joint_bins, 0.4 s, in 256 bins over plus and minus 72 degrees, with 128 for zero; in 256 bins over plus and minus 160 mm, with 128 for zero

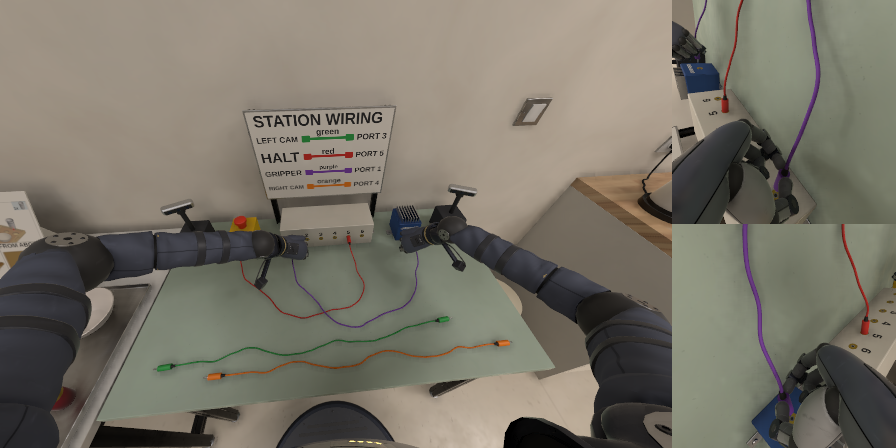R joints 44 51 -60 83 63 -44 -87, 625 -324 42, 66 -34 -67, -2 88 -47, 3, tips 18 33 106, 18 58 108, 6 45 63, -10 43 56, -22 42 51. L joints 78 30 -114 86 46 -26 -23, 622 104 40, 66 23 -72, 1 95 31, 3, tips 17 -34 106, 18 -58 108, 7 -45 63, -10 -43 56, -22 -41 51. Torso joints 749. Base. Camera 131 -7 663, 70 -6 -71, -8 -100 0

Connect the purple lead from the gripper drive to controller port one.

129 127 128 125 131 127 125 0 128 128 128 128 128 128 128 128 128 128 128 128 128 128 128 132 126 123 125 139 131 122 0 128 128 128 128 128 128 128 128 128 128 128 128 128 128 128 128 128 128 128
